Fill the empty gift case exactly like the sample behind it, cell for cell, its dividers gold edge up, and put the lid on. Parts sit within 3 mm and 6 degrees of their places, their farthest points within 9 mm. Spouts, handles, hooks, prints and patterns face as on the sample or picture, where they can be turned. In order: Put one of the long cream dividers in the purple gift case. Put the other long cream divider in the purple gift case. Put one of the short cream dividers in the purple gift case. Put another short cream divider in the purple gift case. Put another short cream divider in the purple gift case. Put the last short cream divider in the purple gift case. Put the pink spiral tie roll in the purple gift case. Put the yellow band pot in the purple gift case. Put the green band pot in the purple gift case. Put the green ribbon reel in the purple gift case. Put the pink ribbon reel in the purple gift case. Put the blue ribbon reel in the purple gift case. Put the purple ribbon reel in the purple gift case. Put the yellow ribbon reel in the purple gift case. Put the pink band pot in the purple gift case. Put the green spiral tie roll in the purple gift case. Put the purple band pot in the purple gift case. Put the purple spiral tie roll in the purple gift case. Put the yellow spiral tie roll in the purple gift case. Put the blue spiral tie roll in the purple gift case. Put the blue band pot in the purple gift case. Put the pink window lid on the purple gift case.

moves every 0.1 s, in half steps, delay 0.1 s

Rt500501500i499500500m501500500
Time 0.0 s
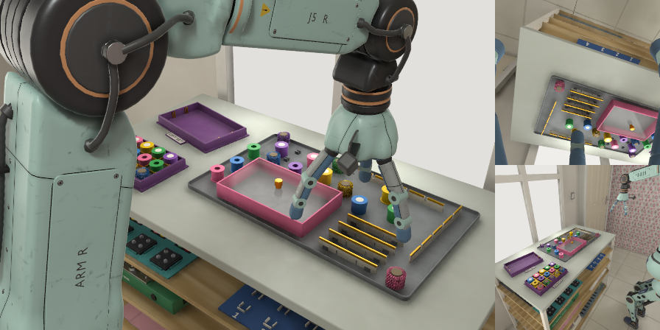C531 R538609401501600499437501577142t500418647i571541647m429541647e472531348

Rt500512500i490494500m510494500
R500502500
Rt500510499i491495499m509495499
Rt500507499i491495499m509495499
Rt500506500i490495500m510495500
Rt500505500i490494500m510494500
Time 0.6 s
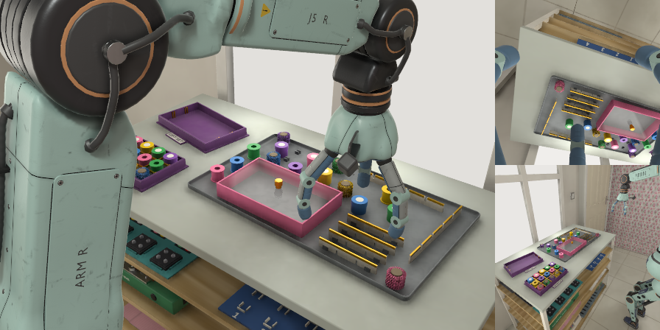C531 R538609401501600499437501577114t500434646i556532646m444532646e472531348

Rt500506500i489494500m511494500
Rt500507500i490494500m510494500
Rt500508500i490494500m510494500
Rt500509500i490494500m510494500 B500500503
Rt500509500i490494500m510494500 B501499508
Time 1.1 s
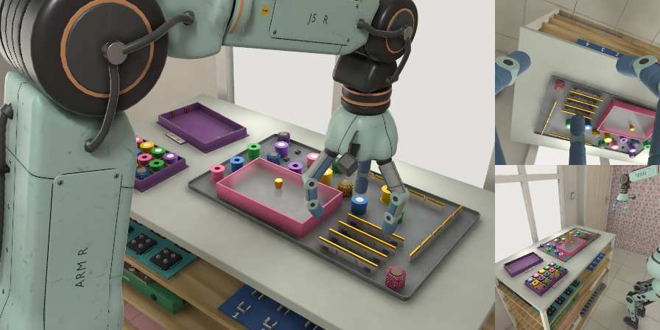C531 R538609401501600499437501577087t500443647i542524647m458524647e472531348

Rt500509500i490494500m510494500 B502498514
Rt500511500i490494500m510494500 B503498521
Rt500512500i489494500m511494500 B504497527
Rt500512500i489494500m511494500 B505496533
Rt500512500i490494500m510494500 B506496538
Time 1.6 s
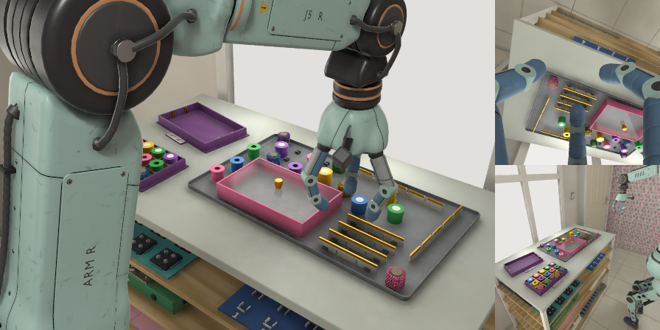C531 R535609405501600499432501573053t500459647i527516647m473516647e473531348

Rt500512500i495497500m505497500 B506495544
Rt500512500i496497500m504497500 B507495550
Rt500504500i497498499m503498499 B508494554
Rt500508497i486492494m514492494 B509494559
Rt500502499i498499499m502499499 B509493564
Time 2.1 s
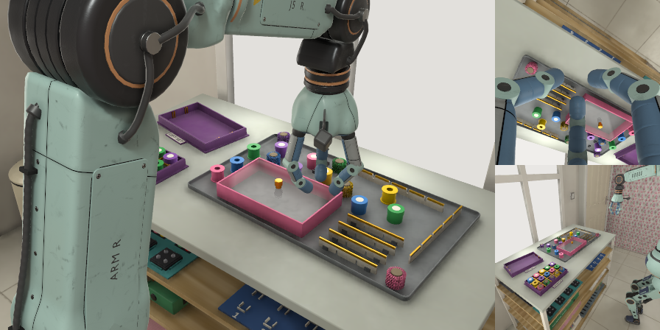C531 R527609418501600499420501560026t500476647i517510647m483510647e476531351

Rt500509497i491495495m509495495 B509493568
Rt500500502i506504503m494504503 B510493571
Rt500500501i500500501m500500501 B511492574
Rt500498502i507504503m493504503 B511492577
B512492579
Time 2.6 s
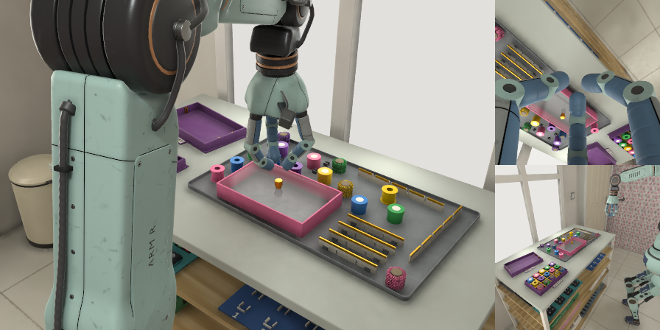C531 R511609433501600500407501537016t500481646i512507645m488507645e479531355

B512492580
B512491583
B512491585
B512492585
B513492585
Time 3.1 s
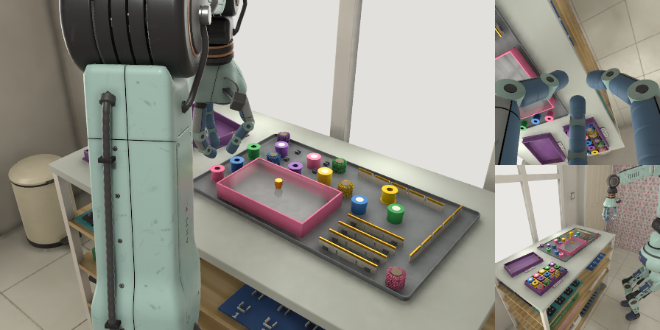C531 R488609445501600500400501507022t500481647i517510646m483510646e481531361

B512491583
B512491583
B512492581
B512492580
B511492578
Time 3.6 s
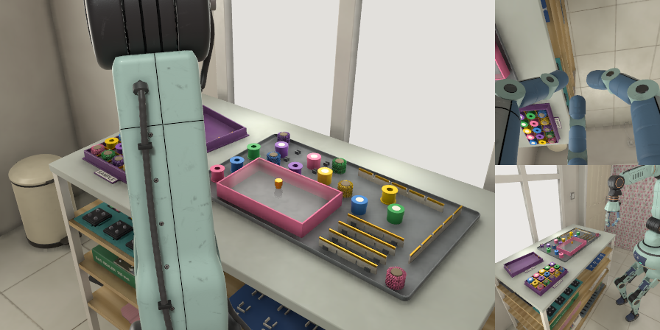C531 R461609449501600500403501475022t500481647i517510646m483510646e481531367

B511492576
B510493571
B510493567
B509493563
B508494559
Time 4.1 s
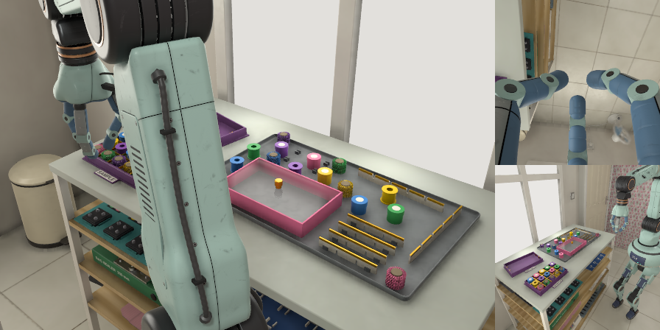C531 R437609446501600501414501449022t500481647i517510646m483510646e479531372

B508494556
B507494551
B507495545
B506496539
B505497534
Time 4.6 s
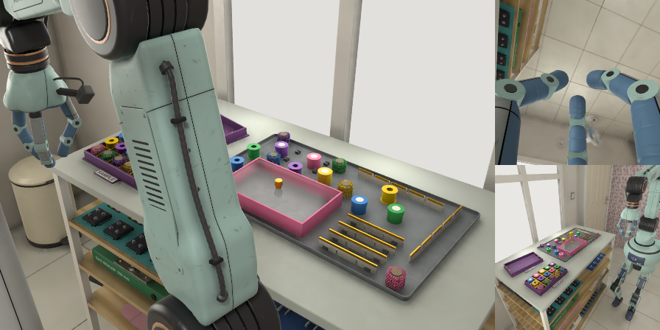C531 R421609439501600501426501433022t500481647i517510646m483510646e477531376

B504497528
B503497522
B502498516
B501499509
hold
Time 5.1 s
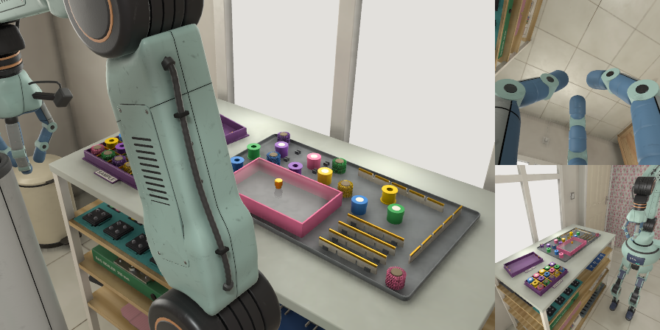C531 R414609435501600501433501426022t500481647i517510646m483510646e476531378

hold
R502500500
R510502502
R521506505500504500500
R541510509500508500500
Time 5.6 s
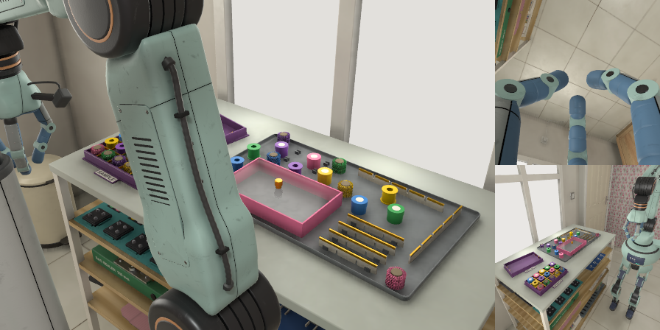C531 R414609435501600501433501425022t500481647i517510646m483510646e476531377

R558512515500514500500
R578518519500518500500
R594522521500522500500
R602524523500524498500
R602524523500524498500
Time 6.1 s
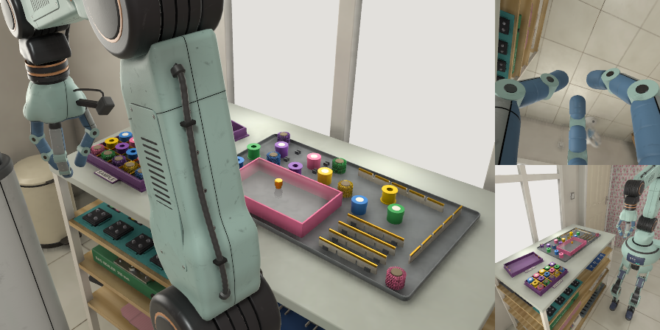C531 R432613439500600500424500436022t500481647i517510646m483510646e482529372

R599524524500524498500
R603524525500524498500
R602524523500524498500
R602524523500524498500
R601524525502524498500
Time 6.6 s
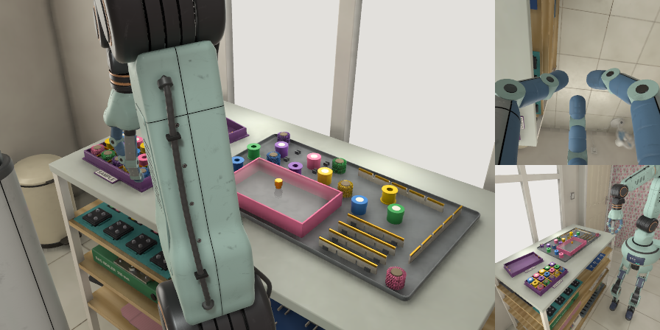C531 R460620445500600500411500455022t500481647i517510646m483510646e483529367

R601524525500524498500
R603524523500524498500
R603524525500524498500
R601524525500524498500
R601526525500524498500
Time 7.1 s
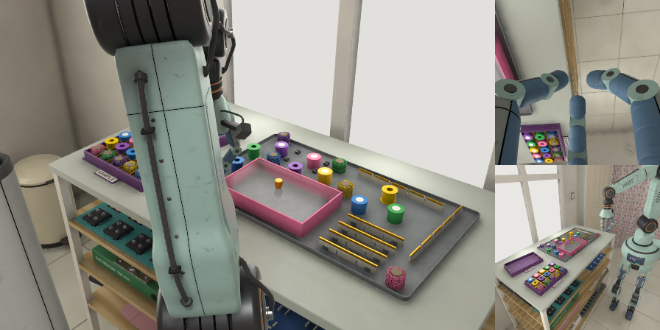C531 R487627451499600500403499476022t500481647i517510646m483510646e481529373

R603526525501524496500
R602524523501524496500
R602524523500524498500
R603526525500524498500
R603526525500524498500
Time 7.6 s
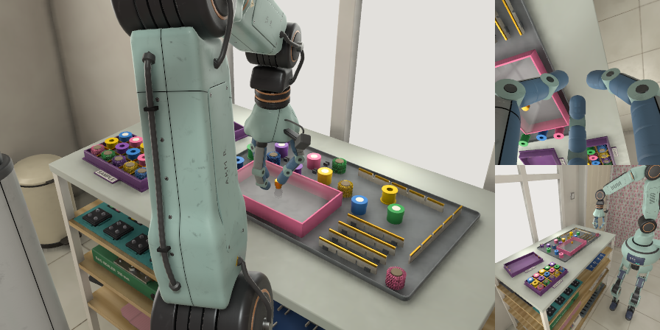C531 R515633457500600500400500499022t500481647i517510646m483510646e486531386

R603526525500524498500
R603526523500524498500
R603526523500524498500
R603526525500524498500
R601526525500524498500
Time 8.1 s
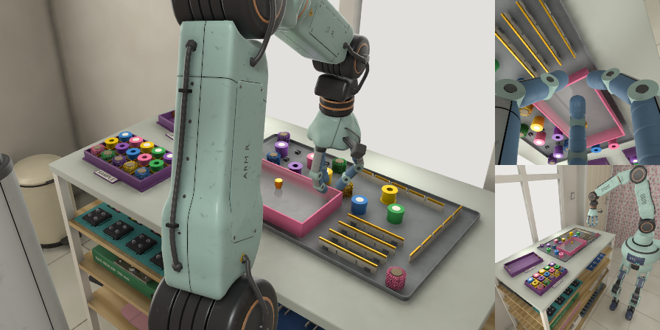C531 R543640463499600500402500522022t500481647i517510646m483510646e500537401

R602526523500526498500
R600526522500524498500
R602528523500524498500
R602530523500524500500
R596534521500524500500
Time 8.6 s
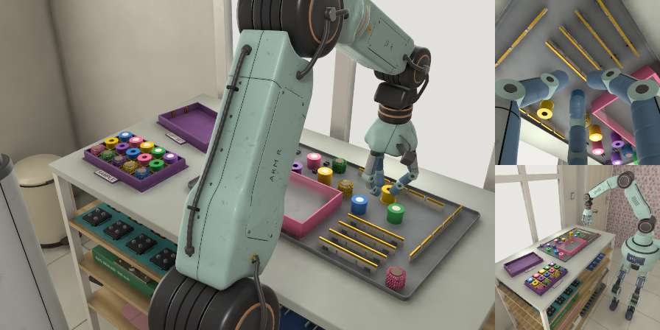C531 R570647470500600499410500544023t500481647i517510646m483510646e518547413

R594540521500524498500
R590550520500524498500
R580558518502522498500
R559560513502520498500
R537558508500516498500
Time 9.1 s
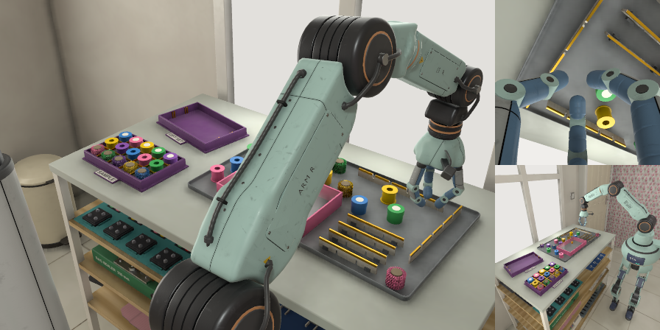C531 R595659475499600499422500563023t500481647i517510646m483510646e537564422

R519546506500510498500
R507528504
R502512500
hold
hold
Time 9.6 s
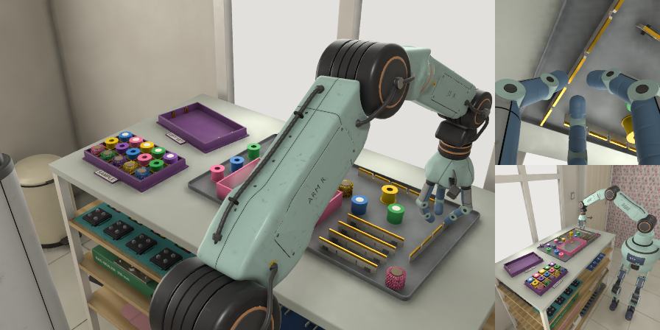C531 R601669476500600500427500569023t500481647i517510646m483510646e542572425

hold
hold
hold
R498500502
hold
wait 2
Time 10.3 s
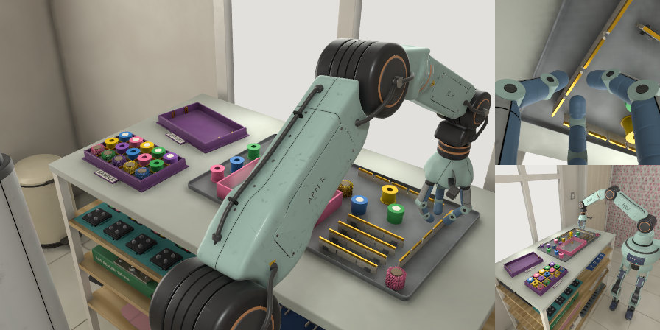C531 R601669477500600500427500569023t500481647i517510646m483510646e542571425

R495500497
R488500491
R479500485
R473498482
R477498485
R484500490
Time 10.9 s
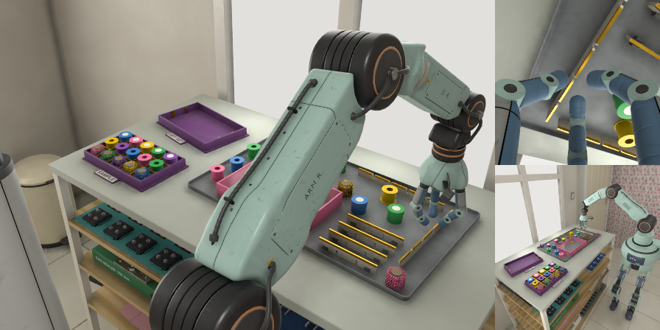C531 R596669473500600500427500569023t500481647i517510646m483510646e538566423

hold
R498500500
hold
hold
R500506500
R500516500
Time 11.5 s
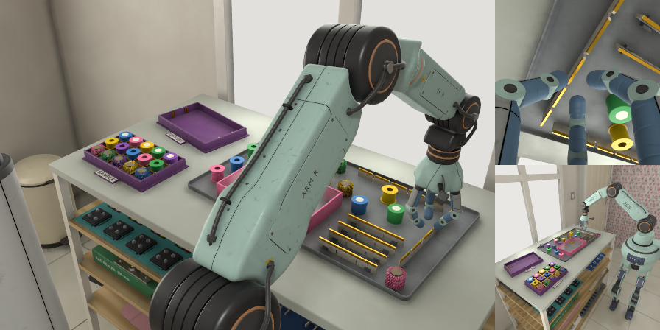C531 R594669472500600500427500569023t500481647i517510646m483510646e538565423

R500528500
R500536500
R498532498
R498520500
R500510500
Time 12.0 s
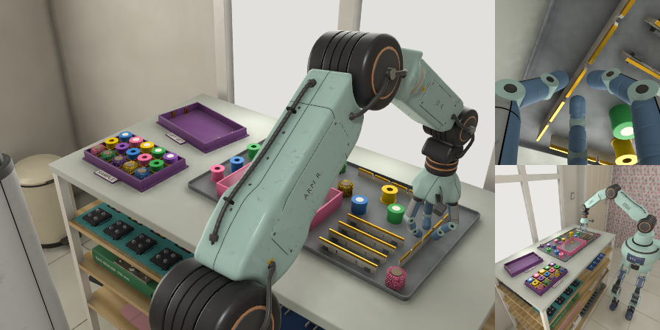C531 R594676472500600500427500569023t500481647i517510646m483510646e539568424

hold
hold
hold
Rt500505500i496498500m504498500
hold
Rt500505500i496498500m504498500
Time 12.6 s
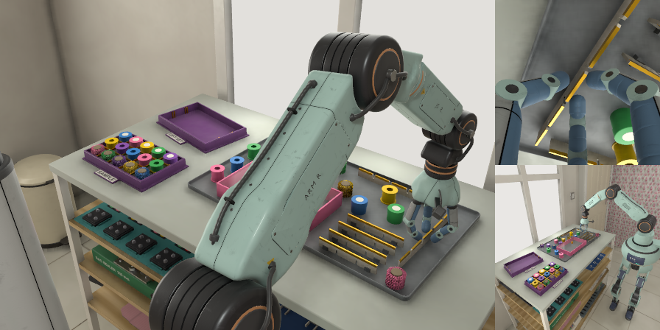C531 R594678472500600500427500569019t500483647i515509646m485509646e539569425

Rt500505500i496498500m504498500
Rt500505500i496498500m504498500
Rt500505500i496497500m504497500
Rt500505500i496497500m504497500
Rt500500499i500499500m505497500
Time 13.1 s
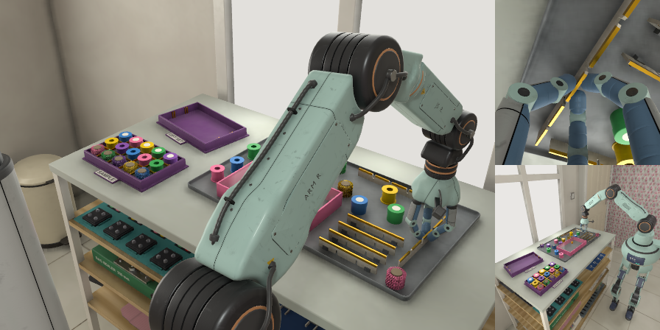C531 R594678472500600500427500569007t500490647i510506647m490506647e539569425

Rm505496499
Rt500503499i498498499m502498499
Rt500514494i486492492m512492492
Rt500523487i475485481m523486481
Rt500528481i470481473m529481472
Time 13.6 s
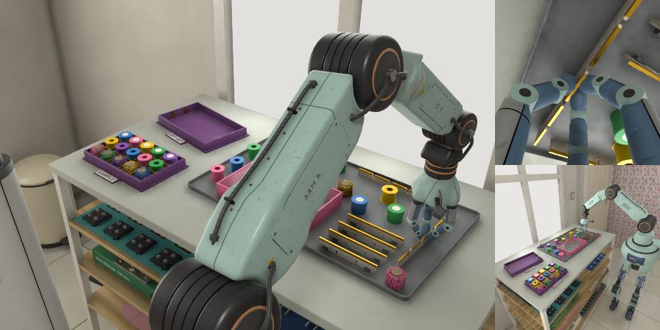C531 R594678472500600500427500569000t500492647i506505646m494505646e539569425

Ri473482475m528481473
R500494500t500526482i473482476m528482474
R500484500i474482476
R498470502500506500500i472482475m527481475
R494454507500516500500
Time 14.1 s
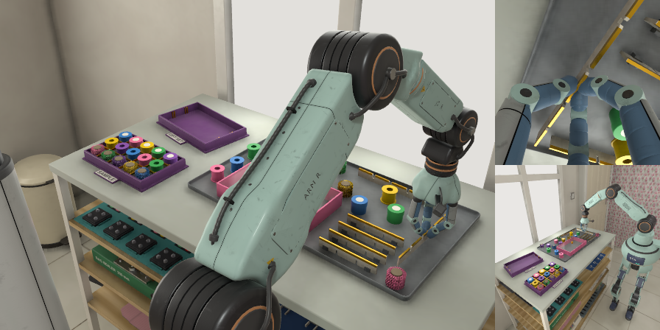C531 R594674472500600500428500570000t500492646i505505645m495505646e538567424

R488450518500526500500
R480460526500532500500
R474470535500536500500
R471480539500538500500
R468488542500538502500
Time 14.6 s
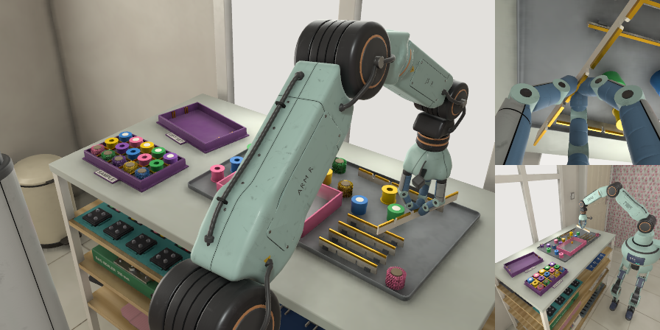C531 R589665479500600500450500586000t500492646i505505645m495505646e534564424

R468494542500536502500
R468498544500536500500
R468500542500536500500
R468500544500538500500
R468500544500538500500
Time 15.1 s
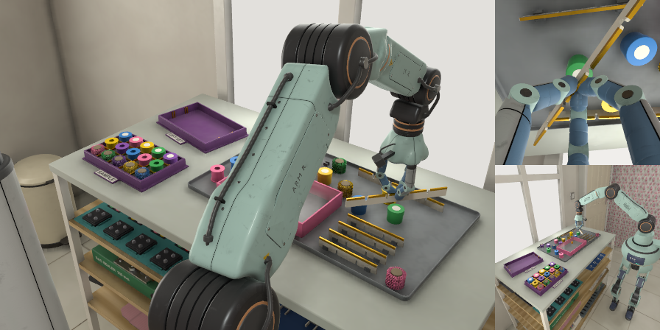C531 R580663491500600500483500599000t500492646i505505645m495505646e530567429

R468500542500536502500
R466502542502536502500
R466502542502538500500
R466500544500538500500
R468500542500536500500
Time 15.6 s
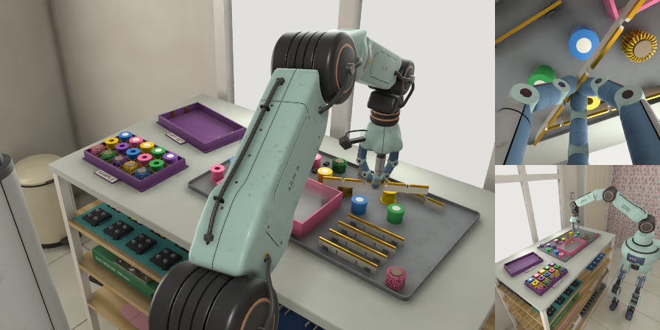C531 R571663502500600500519500598000t500492646i505505645m495505646e526571434

R468502544500536500500
R468500544500536500500
R468502542500538502500
R468502544502538500500
R466504544500536500500m526481476
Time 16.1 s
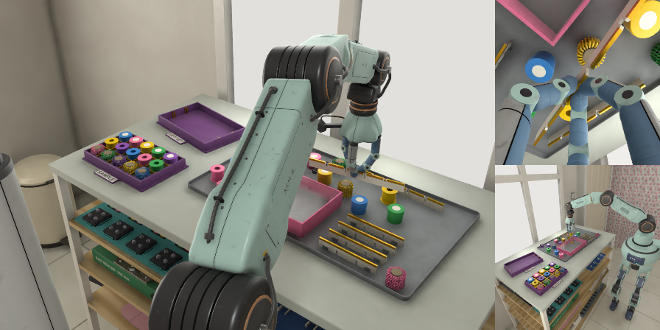C531 R562664515500600500554500584000t500492646i505505645m495505646e523580442

R466504544500536500500
R468506542500536500500
R472508535500530500500
R480508524502518500500
R489506514502508500500
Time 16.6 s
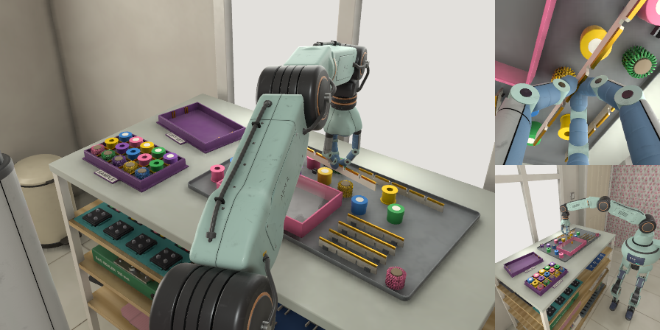C531 R554665525500600500575500566000t500492646i505505645m495505646e520588446

R496504507
R500502502
hold
hold
B502500501
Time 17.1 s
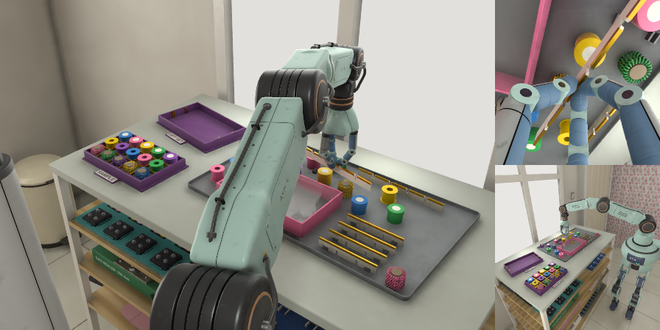C531 R553666526500600500576500565000t500492646i505505645m495505646e520590447

B508500500
B517500500
B526501500
B534501500
Rt500527481i473482475m525480476 B541501500
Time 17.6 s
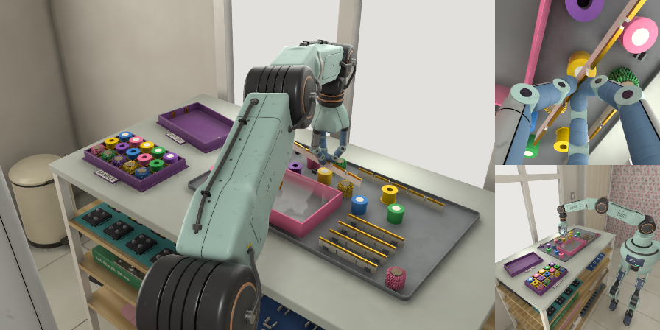C531 R545666533500600500576500565000t500492646i505505645m495505646e512590454

B548502500
B555502500
B561502500
B563502500
B566502499
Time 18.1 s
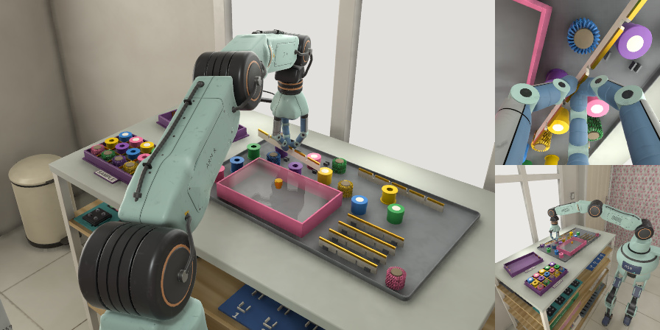C531 R521666553500600500576500565000t500492646i505505645m495505646e488590474

B568501499
B569502500
B568502500
B566502500
B564502500
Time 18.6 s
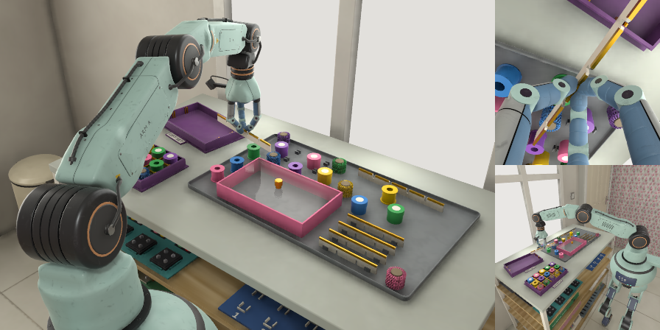C531 R495666575500600500576500565000t500492646i505505645m495505646e465590494

B562502500
B558502500
B552501500
B543501500
B536501499
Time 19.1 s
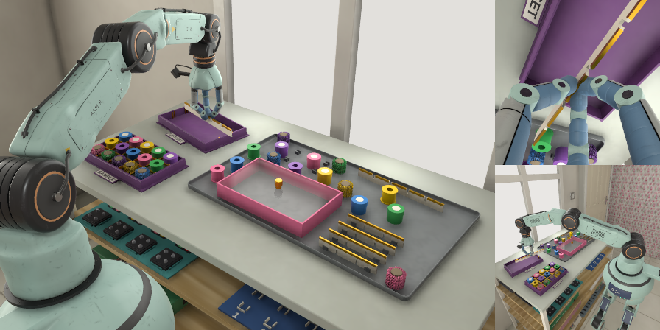C531 R471666596500600500576500565000t500492646i505505645m495505646e440590515

Rm524480477 B529501499
B521501500
B513500501
hold
hold
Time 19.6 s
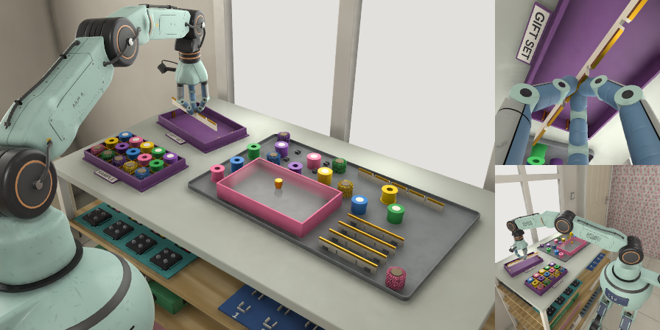C531 R462666603500600500576500565000t500492646i505505645m495505646e429590524

hold
hold
hold
hold
hold
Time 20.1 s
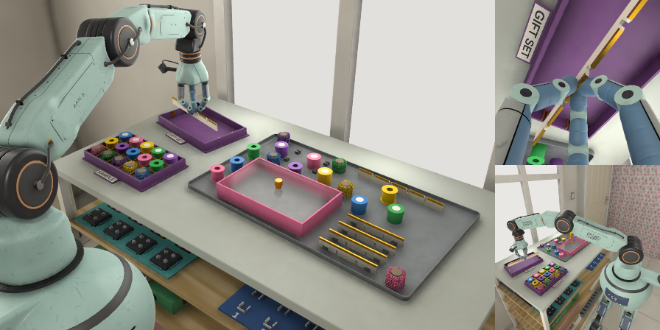C531 R463666603500600500576500565000t500492646i505505645m495505646e429590524

R500510502500498502500
R499520504500496502500
R500524502500496502500
R500522500500496500500
R500518500500498500500
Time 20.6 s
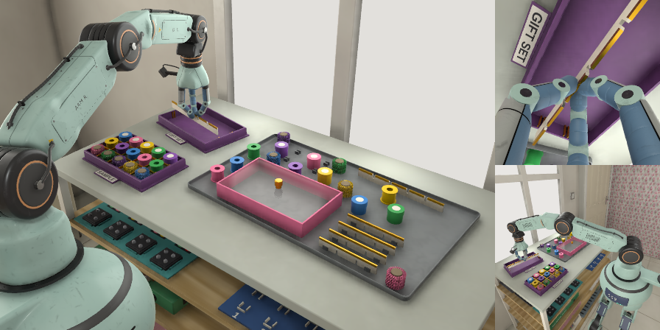C531 R462671604499600500574501567000t500492646i505505645m495505646e430593525

R500512500
R502506498
hold
R502502498
R500504498498500500500t501528480m523479478
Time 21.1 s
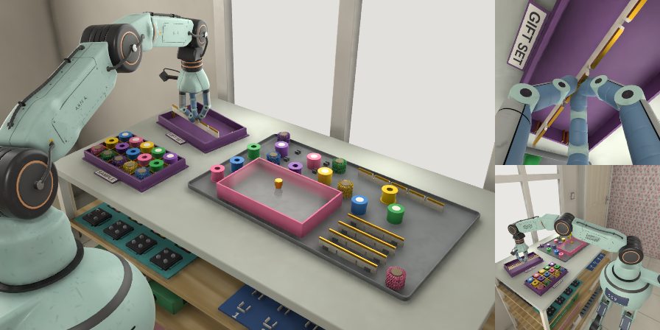C531 R463672603499600500574501567000t500492646i505505645m495505646e430594525

R500504500
R500504502498500498500
hold
R500502500
hold
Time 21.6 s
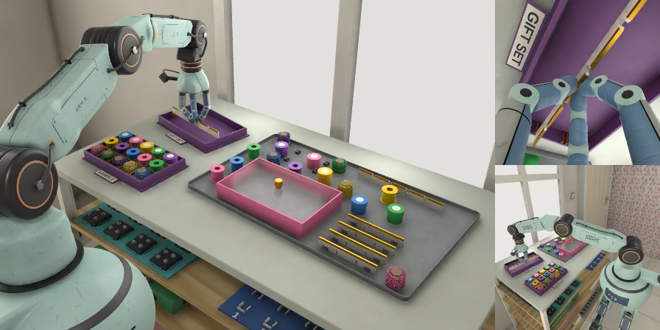C531 R463673603500600499574501567000t500492646i505505645m494505646e430595526

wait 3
R500502498
hold
hold
R502506498500500502500
R502510498502500502500
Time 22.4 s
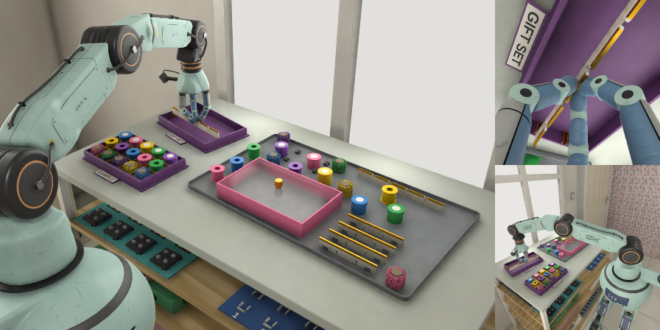C531 R463673603500600499574501567000t500492646i505505645m495505646e430595526

R500516498
R500518498
R500524500t501528480m522479479
R500524500
R500518500
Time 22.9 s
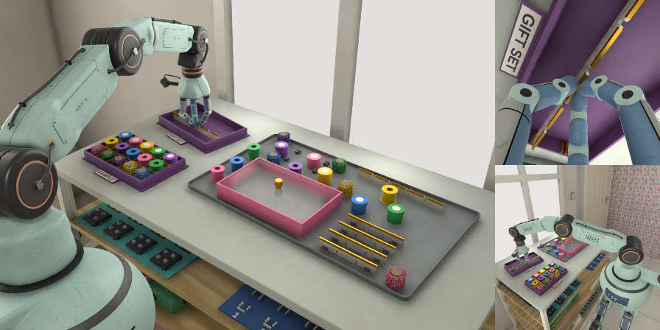C531 R463677603499600499574501567000t500492646i505505645m494505646e430596526

R500510500
R500506500
R500502500
hold
hold
